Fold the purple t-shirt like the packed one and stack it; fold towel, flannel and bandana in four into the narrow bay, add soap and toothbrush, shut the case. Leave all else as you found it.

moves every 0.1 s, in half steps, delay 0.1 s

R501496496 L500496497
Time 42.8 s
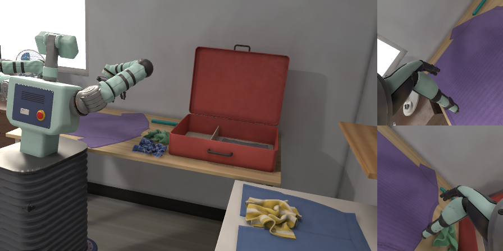C518 R406635752500600500540500591081t513490603i518589604m503590605e450574680 L306639772500600500460500408081t513510603i518411604m503411605e229600719

R516478487501504498500
R537450474503512500500 L498496496
R551432464503516500500
R553426461503516497500
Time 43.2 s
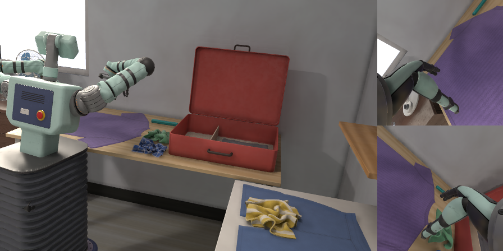C518 R411628748500600501546499589081t513490603i518589604m503590605e452571676 L306639772500600500460500408081t513510603i518411604m503411605e229600719

R553426461503516497500
R553428461503516497500
R555428462503516497500
R553428464501516498500
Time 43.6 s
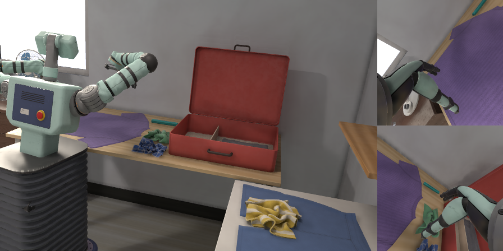C518 R423612740502600504556495583081t513490603i518589604m503590605e456564663 L306639772500600500460500408081t513510603i518411604m503411605e229600719

R555426462501518498500
R555426462503518497500
R560438459503518497500
R568454455501518496500
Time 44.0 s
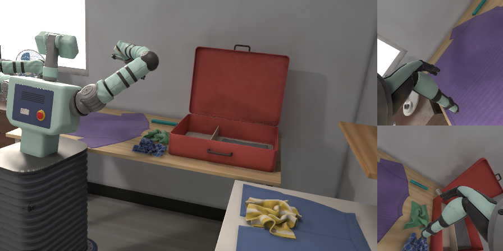C518 R435597733504600506566493575081t513490603i518589604m503590605e458560651 L306639772500600500460500408081t513510603i518411604m503411605e229600719

R575462453501520496500
R577464454501520496500
R577466454501520496500
R575466453502520494500
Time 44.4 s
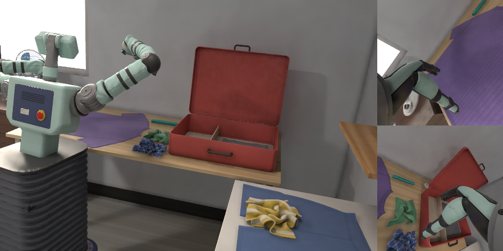C518 R451589723507600506576491565081t513490603i518589604m503590605e461561639 L306639772500600500460500408081t513510603i518411604m503411605e229600719

R575466453502520494500
R575466453501520496500
R575464453501520496500
R577466454501520496500
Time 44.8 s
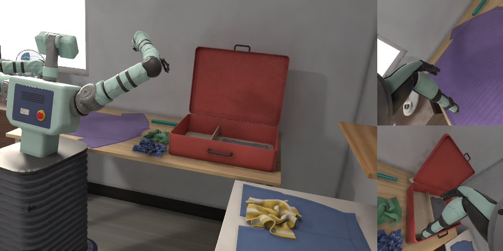C518 R468582713510599506584488552081t513490603i518589604m503590605e463564630 L306639772500600500460500408081t513510603i518411604m503411605e229600719

R574466455501520496500
R574464455502520494500
R575464453502520494500
R575466453501520496500
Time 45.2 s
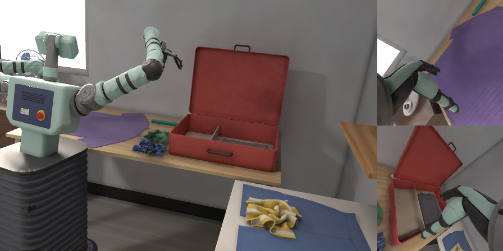C518 R485575704514599506591485539081t513490603i518589604m503590605e464566624 L306639772500600500460500408081t513510603i518411604m503411605e229600719

R555474465501516496500
R524486484
hold
hold
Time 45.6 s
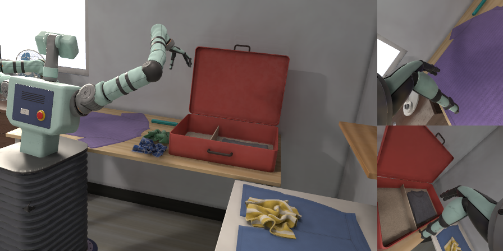C518 R494571698516599506594483531081t513490603i518589604m503590605e464567622 L306639772500600500460500408081t513510603i518411604m503411605e229600719

hold
hold
hold
R499496494
hold
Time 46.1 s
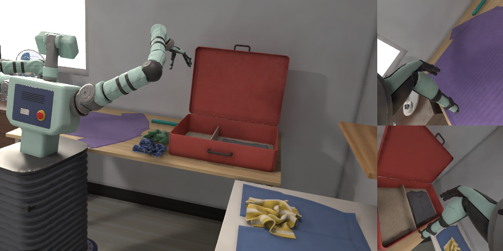C518 R494571698516598506594483531081t513490603i518589604m503590605e464567622 L306639772500600500460500408081t513510603i518411604m503411605e229600719

hold
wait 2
R501504498500502503500
R505514497501504506500
R509528495501504508500
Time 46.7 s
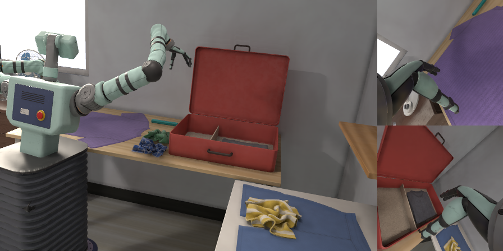C518 R494571698516599506594483530081t513490603i518589604m503590605e465567622 L306639772500600500460500408081t513510603i518411604m503411605e229600719

R515538492501506514500
R519548487502510517500e513526497
R521556481503514518500e515534492
R526562475503516521500e514536486
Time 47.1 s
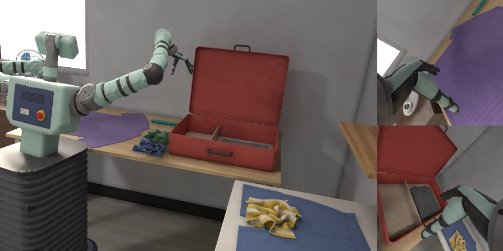C518 R497580697506600506597493525081t513490603i518589604m503590605e466571621 L306639772500600500460500408081t513510603i518411604m503411605e229600719

R528566466503520521500e511534481
R527568455503524521500e507534472
R529564443503528521500e504532467
R529558433502532520500
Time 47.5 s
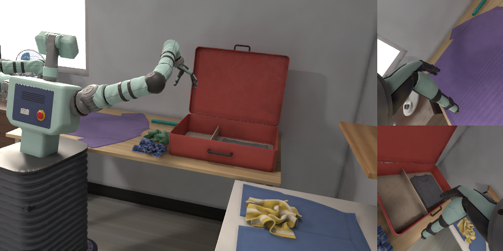C518 R503595690491599508599508510081t513490603i518589604m503590605e469579616 L306639772500600500460500408081t513510603i518411604m503411605e229600719

R527548426500536516500
R522538420500536513500e485506459
R518528419498536509500e479494457
R514516418495538503500e475486458
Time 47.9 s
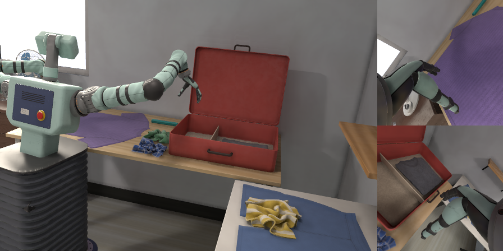C518 R509607674482597514597520484081t513490603i518589604m503590605e467584606 L306639772500600500460500408081t513510603i518411604m503411605e229600719

R508502421493538499500e473476467
R503490430491534495500e469466474
R497482441489530494500e469460484
R494476454489528491500e470456493
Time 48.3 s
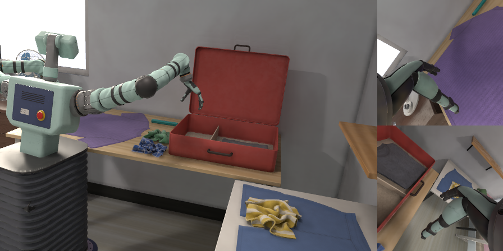C518 R511609657486598514588519457081t513490603i518589604m503590605e460578597 L306638772500600500460500408081t513510603i518411604m503411605e229599719

R491472467488524490500e471454504
R487472479486518489500e473454511
R486472489486514489500e475458518
R486476499488512490500e478462523
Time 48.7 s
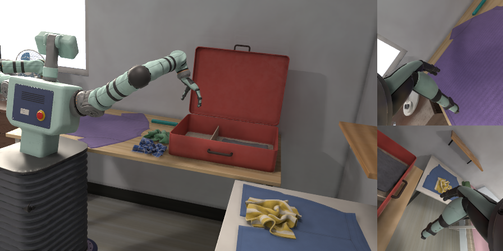C518 R510603650495600507580508441081t513490603i518589604m503590605e453568597 L306639772500600500460500408081t513510603i518411604m503411605e229599719

R486480504489510491500e484466526
R488484508491506492500e488472524
R488488508492504494500e491480521
R492492506495502496500e493486518
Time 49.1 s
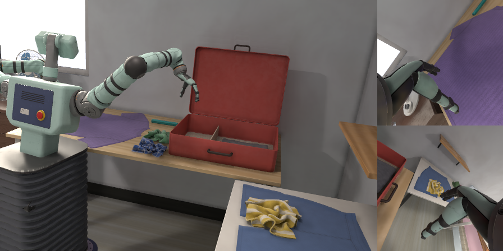C518 R507599651503600498576497435081t513490603i518589604m503590605e449560602 L306638772500600500460500408081t513510603i518411604m503411605e229599719

R495494503497502497500
hold
hold
hold
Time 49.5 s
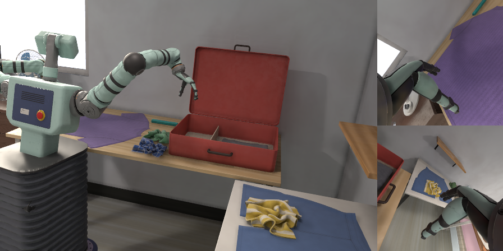C518 R506598652505600495574493433081t513490603i518589604m503590605e448558605 L306639772500600500460500408081t513510603i518411604m503411605e229599719

R498498499
R498502506504498501500
R496510515509496502500e504504501
R494518523515494504500e504504501
R488524534522492508500e507508501
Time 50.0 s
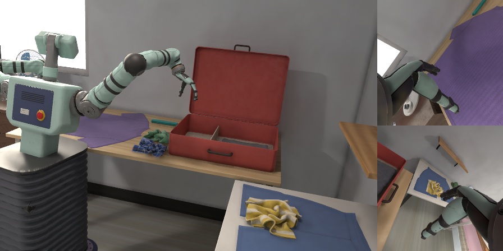C518 R506600654504600498575496434081t513490603i518589604m503590605e448558605 L306639772500600500460500408081t513510603i518411604m503411605e229599719

R480528549529492511500e511510499
R473532564537492515500e514512499
R465536577546492520500e515516497
R452534590555494525500e515520497
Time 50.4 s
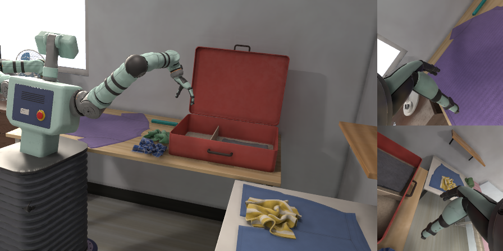C518 R502606666496598519579515440081t513490603i518589604m503590605e450560604 L306638772500600500460500408081t513510603i518411604m503411605e229599719

R440526601563500531500e518520497
R427512611569506539500e521522497
R416496614574512548500e521524497
R408476614578520562500e521528499
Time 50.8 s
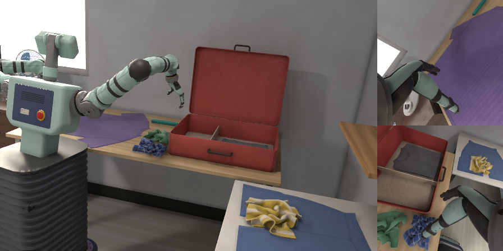C518 R488612689476577559570556456081t513490603i518589604m503590605e454564604 L306638772500600500460500408081t513510603i518411604m503411605e229599719

R409454609578530575500e521528499
R418436599575538585500e524530502
R434422586570542597500e524532502
R453414570564548610500e525532508
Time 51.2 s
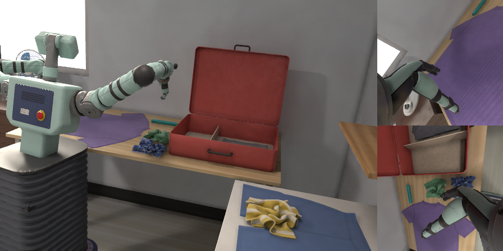C518 R469602715469515594521597491081t513490603i518589604m503590605e458570604 L306639772500600500460500408081t513510603i518411604m503411605e229599719

R477420553554552620500e525534508
R499436538543554627500e525534510
R518460525535554630500
R528486513525554633500
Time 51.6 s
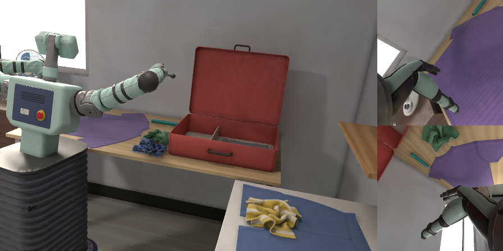C518 R465584728520468593444574537081t513490603i518589604m503590605e463576606 L306639772500600500460500408081t513510603i518411604m503411605e229599719

R529512503517552633500
R519536495508550629500
R506552489502548623500
R491562482495546616500
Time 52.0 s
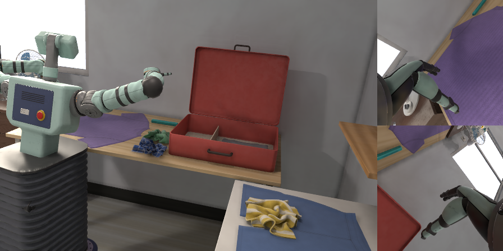C518 R472588729571507570430496571081t513490603i518589604m503590605e467582609 L306639772500600500460500408081t513510603i518411604m503411605e229599719

R477564478490544606500e518526525
R462562474485540597500e516524524
R450558469483536587500e514524527
R446552465479532576500e513524529
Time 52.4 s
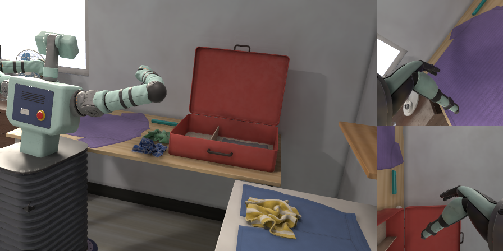C518 R467604724559568544478461589081t513490603i518589604m503590605e471588614 L306639772500600500460500408081t513510603i518411604m503411605e229599719

R443542463476528563500e513524529
R445534463475526555500e511520527
R450528464476522545500e510520526
R456520466478516533500e508516522
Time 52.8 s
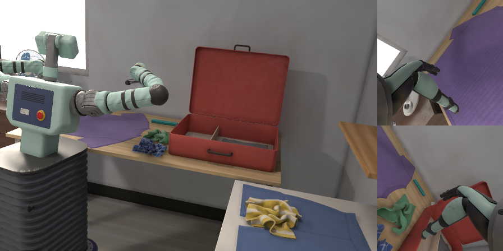C518 R454616716523595520517476596081t513490603i518589604m503590605e473592619 L306639772500600500460500408081t513510603i518411604m503411605e229599719

R463516469480512527500e506512518
R470510473483510520500e504510517
R479506478487508513500e504508514
R486502486491504508500e503506513
